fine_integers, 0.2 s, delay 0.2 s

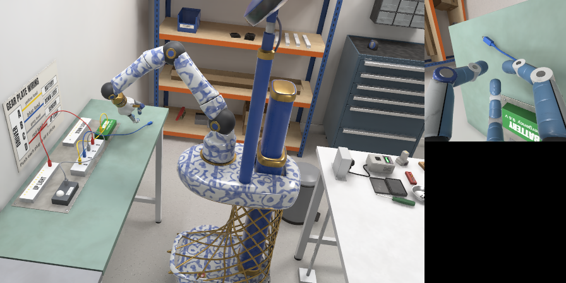R 477 -215 938, -29 -57 -77, 54 56 -62, 24, tips 0 -20 146, 17 10 147, -17 10 147. Base. Camera 44 1389 1895, 3 -84 -55, -99 -9 9
47747,-21470,93842,-9853,-27061,10394,2439,0,-2036,14632,1745,982,14678,-1736,1034,14709,0,0,0

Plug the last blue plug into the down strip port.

46787,-24231,92666,-8228,-26033,10125,2403,0,-2006,14659,1748,933,14639,-1725,1033,14713,12,-5,1
